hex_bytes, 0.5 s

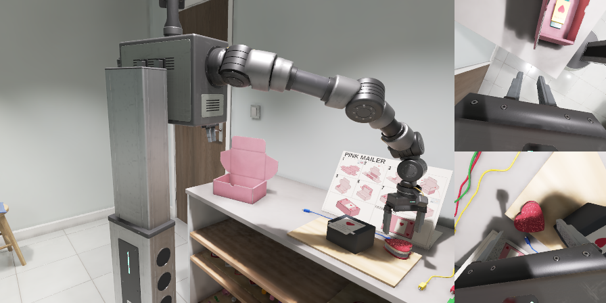R 593 447 872, 0 100 0, -99 0 -11, 103. L -81 286 1593, 15 98 -9, -54 1 -84, 30. Base. Camera 542, 0 22 98, 100 -2 0

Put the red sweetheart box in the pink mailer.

8047FF85B7ED7F9800108800800800800800800BB2800800800
